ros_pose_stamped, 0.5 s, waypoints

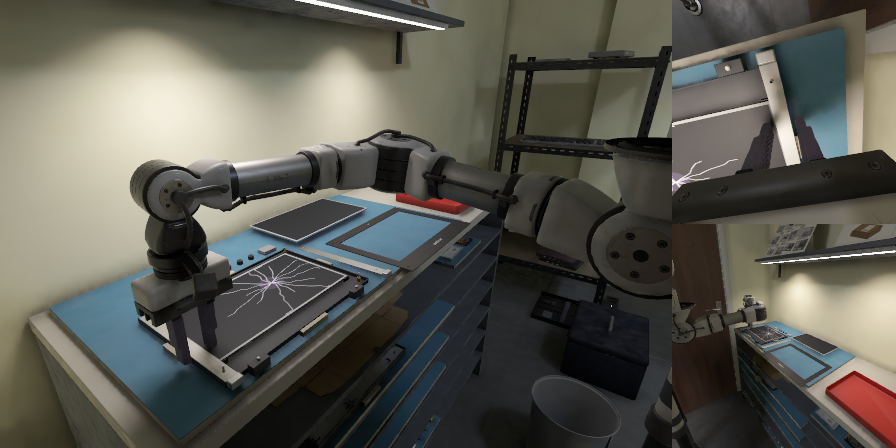R 729 263 37, 0 0 -100, 10 99 0, 30. Base. Camera 337 512 376, 50 -79 -36, -85 -53 -2
pose: {position: {x: 0.7286, y: 0.2627, z: 0.0372}, orientation: {x: -0.051, y: -0.999, z: 0.000, w: 0.001}}
gripper: {position: 0.0300}
base: {forward: 0.0000, left: 0.0000, turn_left: 0.000}

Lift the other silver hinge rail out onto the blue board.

pose: {position: {x: 0.7289, y: 0.2627, z: 0.0348}, orientation: {x: -0.051, y: -0.999, z: 0.000, w: 0.001}}
gripper: {position: 0.0230}
base: {forward: -0.0003, left: 0.0000, turn_left: 0.000}
